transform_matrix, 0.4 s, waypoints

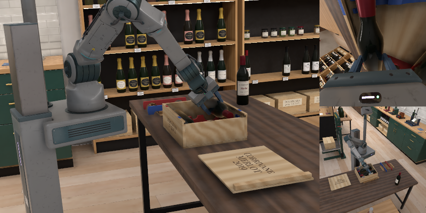R 506 -220 917, 65 19 -73, -76 21 -62, 59. Base. Camera -413 -1408 1306, 48 84 -25, 86 -50 -5
matrix: -0.038 -0.756 0.653 0.506 -0.959 0.211 0.189 -0.220 -0.280 -0.619 -0.733 0.917; gripper: 0.059
base: 0.000 0.000 0.000

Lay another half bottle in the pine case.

matrix: -0.036 -0.753 0.657 0.508 -0.959 0.211 0.189 -0.221 -0.281 -0.623 -0.730 0.878; gripper: 0.048
